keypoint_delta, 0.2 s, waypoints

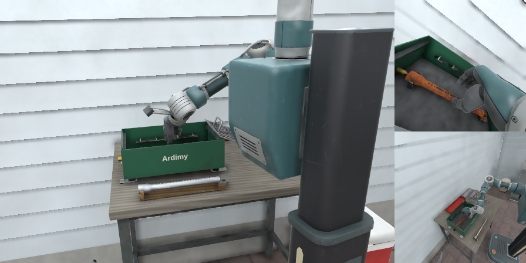R -116 404 1085, -13 97 20, -20 -22 95, 35, tips 15 22 124, 21 72 125, 4 72 125, -12 72 121, -27 74 109. Base. Camera 1284, -1 32 95, 100 3 0

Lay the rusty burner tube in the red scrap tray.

R500534500497498503499500495t500499500i500500500m500500500r500500500l499500500 B500500500
